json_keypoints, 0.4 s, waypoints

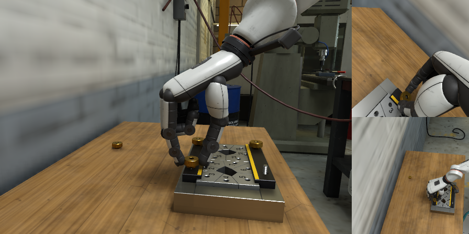R 571 149 76, 3 1 -100, 97 25 3, 10, tips 27 43 177, 23 85 179, 9 63 99, -14 58 88, -31 58 79. Base. Camera 520 618 243, 16 -97 -20, -99 -16 1
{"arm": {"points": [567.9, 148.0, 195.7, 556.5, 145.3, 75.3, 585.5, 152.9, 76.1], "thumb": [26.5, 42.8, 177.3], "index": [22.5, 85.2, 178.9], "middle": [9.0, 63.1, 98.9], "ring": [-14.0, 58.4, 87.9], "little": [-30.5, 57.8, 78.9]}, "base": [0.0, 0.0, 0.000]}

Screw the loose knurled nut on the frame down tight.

{"arm": {"points": [567.6, 148.4, 197.5, 554.4, 144.9, 77.0, 587.5, 153.4, 78.0], "thumb": [15.0, 41.0, 177.3], "index": [32.9, 87.4, 179.0], "middle": [8.9, 63.0, 98.9], "ring": [-14.1, 58.4, 87.2], "little": [-30.8, 57.8, 78.0]}, "base": [0.0, 0.1, 0.000]}
